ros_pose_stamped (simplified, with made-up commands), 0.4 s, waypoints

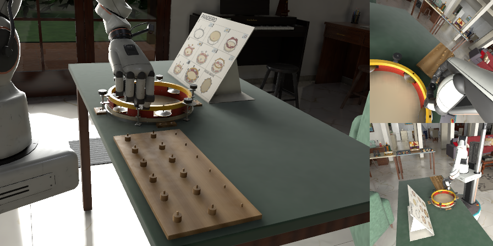R 494 164 55, 0 0 -100, -17 -99 0, 8, tips 24 45 155, 25 88 157, 9 62 105, -14 57 93, -30 56 84. Base. Camera -70 -664 426, 62 69 -38, 76 -65 6
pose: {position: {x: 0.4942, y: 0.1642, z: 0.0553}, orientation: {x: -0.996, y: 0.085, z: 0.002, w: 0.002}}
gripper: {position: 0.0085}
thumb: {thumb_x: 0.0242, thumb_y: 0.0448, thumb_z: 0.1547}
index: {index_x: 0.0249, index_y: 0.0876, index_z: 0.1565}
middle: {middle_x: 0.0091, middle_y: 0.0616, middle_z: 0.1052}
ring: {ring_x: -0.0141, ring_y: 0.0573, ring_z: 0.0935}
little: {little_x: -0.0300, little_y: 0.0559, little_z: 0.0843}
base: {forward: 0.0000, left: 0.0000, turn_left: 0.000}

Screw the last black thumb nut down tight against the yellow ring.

pose: {position: {x: 0.4945, y: 0.1648, z: 0.0546}, orientation: {x: -0.988, y: 0.152, z: 0.002, w: 0.001}}
gripper: {position: 0.0000}
thumb: {thumb_x: 0.0265, thumb_y: 0.0627, thumb_z: 0.1470}
index: {index_x: 0.0281, index_y: 0.0695, index_z: 0.1482}
middle: {middle_x: 0.0091, middle_y: 0.0616, middle_z: 0.0971}
ring: {ring_x: -0.0140, ring_y: 0.0573, ring_z: 0.0862}
little: {little_x: -0.0291, little_y: 0.0564, little_z: 0.0789}
base: {forward: -0.0001, left: -0.0002, turn_left: 0.000}
